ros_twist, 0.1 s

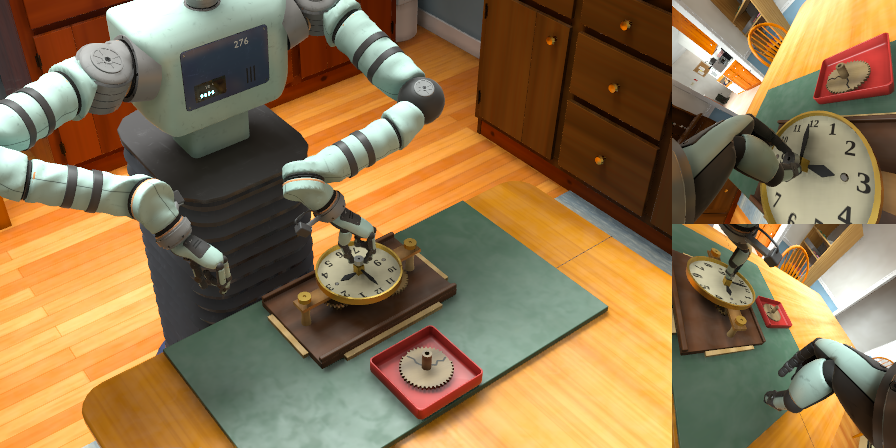R 374 -221 187, 0 1 -100, 87 50 0, 15, tips 13 20 105, 12 58 106, 5 36 62. L 416 68 126, 0 0 -100, -62 -78 -1, 7, tips 13 -26 104, 13 -52 105, 5 -38 52. Base. Camera 1453 -682 1264, -64 43 -63, 58 81 -3

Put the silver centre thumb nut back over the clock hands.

right_twist: {linear: {x: 0.000, y: 0.000, z: 0.000}, angular: {x: 0.00, y: 0.00, z: 0.00}}
right_gripper: {position: 0.015}
right_thumb: {thumb_x: 0.000, thumb_y: 0.000, thumb_z: 0.000}
right_index: {index_x: 0.000, index_y: 0.000, index_z: 0.000}
right_middle: {middle_x: 0.000, middle_y: 0.000, middle_z: 0.000}
left_twist: {linear: {x: 0.000, y: 0.000, z: 0.000}, angular: {x: 0.00, y: 0.00, z: 0.00}}
left_gripper: {position: 0.000}
left_thumb: {thumb_x: 0.004, thumb_y: 0.030, thumb_z: 0.010}
left_index: {index_x: -0.005, index_y: -0.043, index_z: 0.017}
left_middle: {middle_x: 0.000, middle_y: 0.000, middle_z: 0.000}
cmd_vel: {linear: {x: 0.000, y: 0.000}, angular: {z: 0.00}}
